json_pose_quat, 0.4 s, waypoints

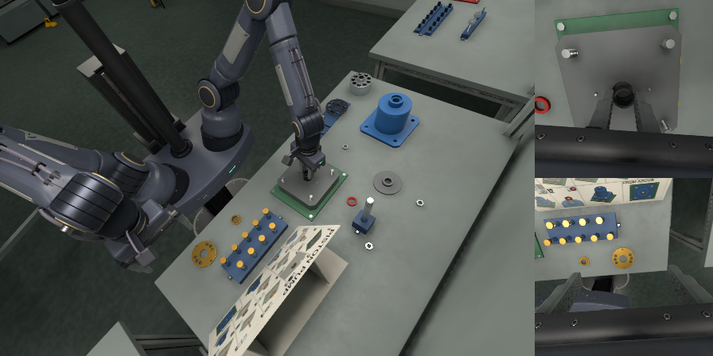R 381 -232 1136, 0 0 -100, 0 -100 0, 110. L 410 203 883, -2 -11 -99, -98 17 0, 26. Base. Camera 733 -143 1649, -46 28 -84, 74 65 -19
{"right": {"position": [0.381, -0.232, 1.136], "rotation": [0.000, -1.000, 0.001, 0.001], "gripper": 0.110}, "left": {"position": [0.410, 0.203, 0.883], "rotation": [0.041, 0.642, -0.765, 0.035], "gripper": 0.026}, "base": [0.000, 0.000, 0.000]}

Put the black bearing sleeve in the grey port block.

{"left": {"position": [0.412, 0.203, 0.864], "gripper": 0.016}}
